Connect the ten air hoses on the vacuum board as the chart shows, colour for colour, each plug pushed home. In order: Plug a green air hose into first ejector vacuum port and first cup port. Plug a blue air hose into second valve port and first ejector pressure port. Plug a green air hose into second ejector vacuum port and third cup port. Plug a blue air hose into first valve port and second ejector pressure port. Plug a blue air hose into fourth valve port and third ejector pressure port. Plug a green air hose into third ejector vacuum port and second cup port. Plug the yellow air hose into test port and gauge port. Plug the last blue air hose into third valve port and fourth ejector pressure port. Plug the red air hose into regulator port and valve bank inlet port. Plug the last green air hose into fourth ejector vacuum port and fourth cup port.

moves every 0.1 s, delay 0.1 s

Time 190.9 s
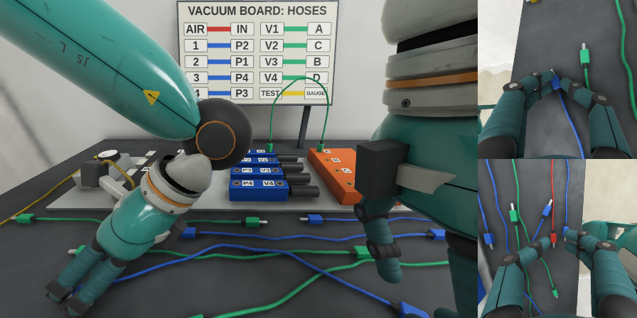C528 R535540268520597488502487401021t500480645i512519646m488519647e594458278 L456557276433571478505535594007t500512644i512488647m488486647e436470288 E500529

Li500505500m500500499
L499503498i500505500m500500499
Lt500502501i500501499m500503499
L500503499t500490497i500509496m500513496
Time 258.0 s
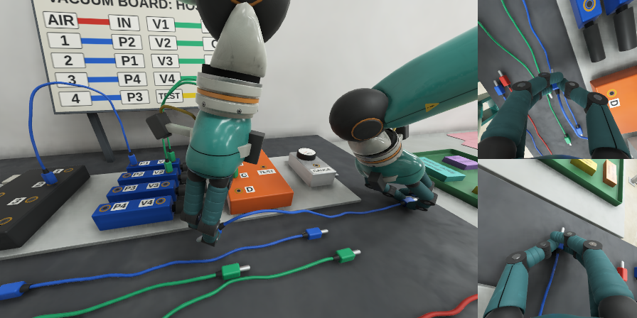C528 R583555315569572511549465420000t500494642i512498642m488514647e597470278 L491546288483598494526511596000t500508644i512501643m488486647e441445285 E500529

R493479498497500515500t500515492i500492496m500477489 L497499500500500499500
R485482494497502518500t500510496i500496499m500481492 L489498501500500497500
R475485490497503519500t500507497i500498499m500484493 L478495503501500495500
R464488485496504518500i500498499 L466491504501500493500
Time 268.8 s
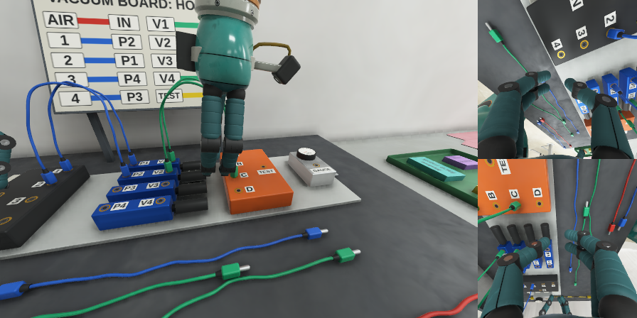C528 R494527300490599499522501402022t500480645i512519646m488519647e573462285 L420534289512599497528500596021t500520645i512482646m488481646e371442239 E500529

R536505489498487486500 L531506494499499509500
R535504489499487486500 L530506494499500509500
R531504488500487487500 L527507493499500508500
R528505488500487487500 L525507491499499508500
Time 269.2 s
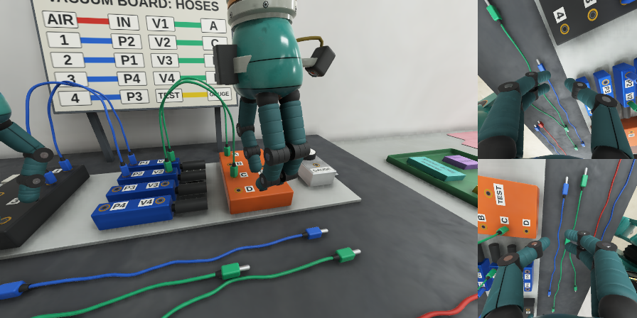C528 R510528295511599496540492409022t500480645i512519646m488519647e577459285 L433536286498600495527505596021t500520645i512482646m488481646e381439254 E500529

R526505487501487486500 L523507489499499508500
R523505487501486486500 L521507489499500508500
R522505486502486487500 L520507488499500508500
R521505486503488487500 L519506488499500508500e533498523
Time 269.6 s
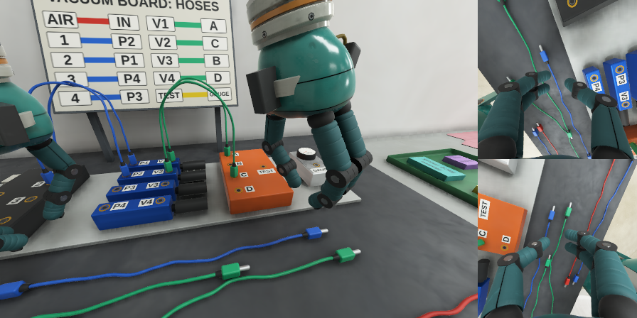C528 R523531289533594502557482419022t500480645i512519646m488519647e576456284 L444539281484599494526510596021t500520645i512482646m488481646e396438268 E500529

R514503491502492491500 L512504492
L504502497500500502500
hold
hold
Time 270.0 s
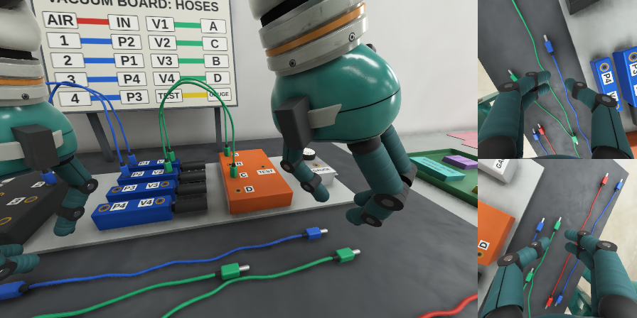C528 R528532286542591508562478425022t500480645i512519646m488519647e575456285 L448541278478597493525512596021t500520645i512482646m488481646e402438272 E500529

hold
hold
L494503499498501507500
L487506498496502515500
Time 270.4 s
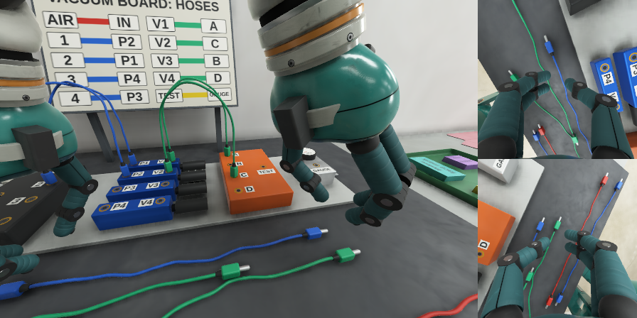C528 R528531287542591508562478425022t500480645i512519646m488519647e575456285 L447541278477597493525513596021t500520645i512482646m488481646e402438272 E500529

L484507497495502518500
L484507497496502518500
L484508497497503518500
L484509497497503519500
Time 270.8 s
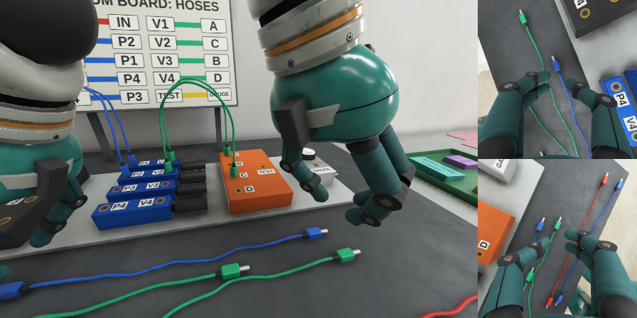C528 R528532287542591508562478425022t500480645i512519646m488519647e575456285 L440544277452587488523525594021t500520645i512482646m488481646e412441278 E500529

L484511497497502518500
L485512497497502517500
L491508498498502511500
hold
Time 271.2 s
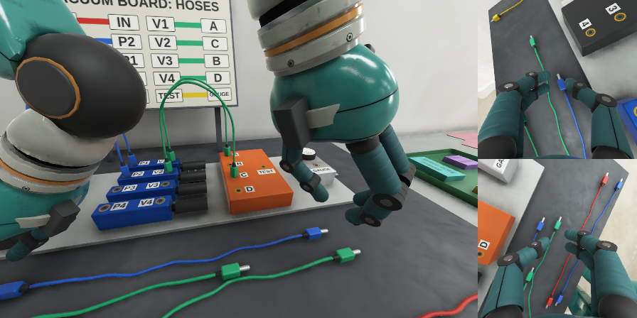C528 R528532286542591508562478425022t500480645i512519646m488519647e575456285 L433548276431572487519535592021t500520645i512482646m488481646e423448284 E500529

hold
hold
L500511500500499500500
L500520500e506514504
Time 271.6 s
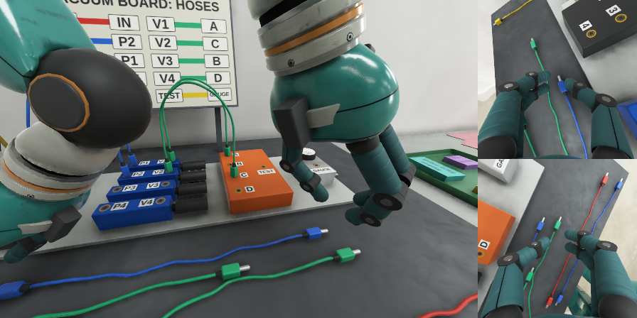C528 R528531287542591508562478425022t500480645i512519646m488519647e575456285 L433549276430571487519535592021t500520645i512482646m488481646e425449284 E500529

L500521500500499500500e507515504
R500500500 L500516501t500496500i500503500m500504500
L500511500i500504500m500505500
L500506500t500495500
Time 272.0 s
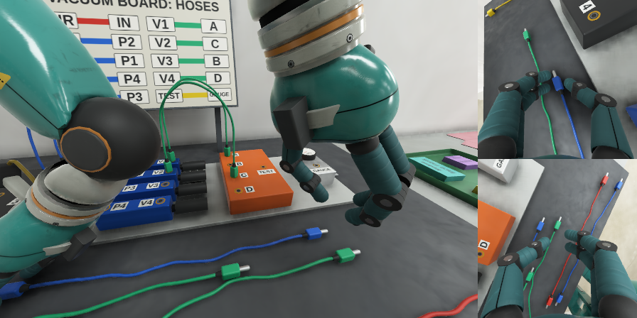C528 R528532286542591508562478425022t500480645i512519646m488519647e575456284 L433557276430570487517535592015t500516645i512484646m488483646e428456286 E500529

Lt500497500i500504500m500505500
L500503498t500497501i500504500m500505500
L499503498t500498501i500504500m500505500
Lt500503501i500504500m500500499
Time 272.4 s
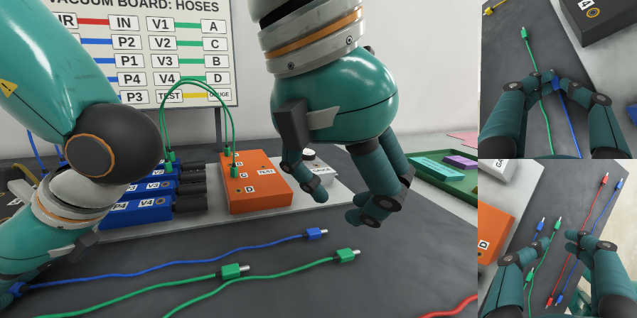C528 R528532286542591508562478425022t500480645i512519646m488519647e575456284 L433557276430571487517534592007t500511644i512488646m488486647e428456286 E500529

L499503498i500504500m500500499
Li500504500
Li500504500
Li500504500
